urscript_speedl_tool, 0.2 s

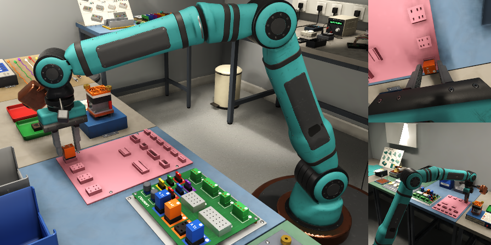R -311 474 789, 0 100 0, -82 0 -58, 38. Camera 512, 0 45 89, 100 0 0

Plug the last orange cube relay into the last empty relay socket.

speedl(in_tool([0.000, 0.000, 0.003, 0.00, 0.00, 0.00]), a=5)
rq_move(168)
